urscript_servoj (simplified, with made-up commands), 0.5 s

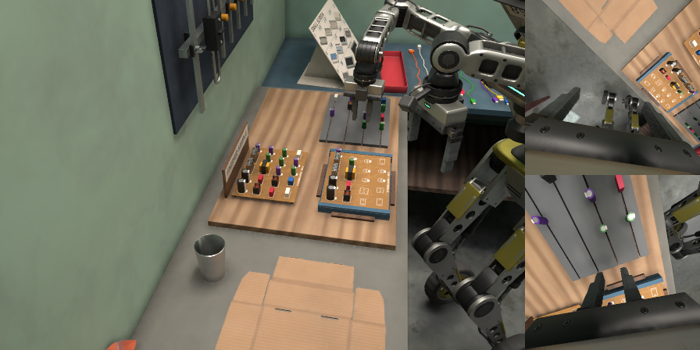R joints 117 69 -116 119 -82 84 -2, 372 -291 112, 0 1 -100, -77 64 0, 29. L joints 134 27 -119 70 -52 99 -144, 490 191 326, 0 0 -100, 0 -100 0, 110. Torso joints 342. Base. Camera 1054 882 905, -23 -76 -60, -95 32 -3
right: servoj([2.0447, 1.1992, -2.0295, 2.0846, -1.4281, 1.4732, -0.0418])
right: rq_move(187)
left: servoj([2.3470, 0.4779, -2.0770, 1.2273, -0.9081, 1.7199, -2.5176])
left: rq_move(0)
set_torso([0.342])
set_base([0.000, 0.000, 0.0000])

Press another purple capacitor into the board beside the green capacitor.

right: servoj([2.0701, 1.5280, -1.9886, 2.1813, -1.5071, 1.6248, 0.7692])
left: servoj([2.3476, 0.4778, -2.0772, 1.2286, -0.9085, 1.7196, -2.5167])
set_base([0.000, 0.000, -0.0001])
